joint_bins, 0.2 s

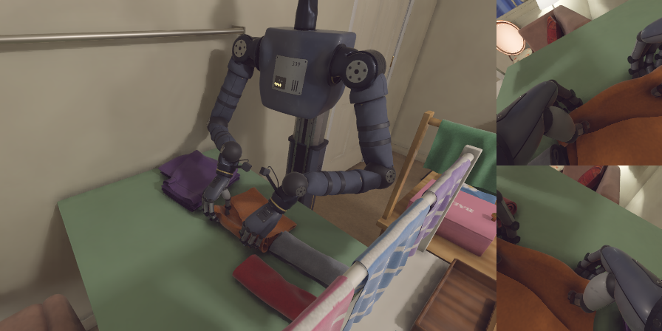R joints 17 17 -55 104 -1 -75 73, 448 -6 824, -4 25 -97, 98 -16 -8, 30, tips 15 25 124, 21 70 125, 4 69 125, -12 70 122, -28 72 109. L joints 2 27 -26 109 22 -59 27, 461 133 832, -4 -24 -97, -99 16 0, 16, tips 15 -32 124, 21 -62 126, 4 -63 125, -13 -58 122, -28 -59 110. Torso joints 789. Base. Camera 909 486 1441, -66 -54 -53, -65 76 3

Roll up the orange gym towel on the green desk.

130 127 131 125 138 126 125 82 128 128 128 128 127 128 128 128 128 127 127 128 128 128 128 128 128 128 128 128 128 128 40 128 128 128 128 128 128 128 128 128 128 128 128 128 128 128 128 128 128 128
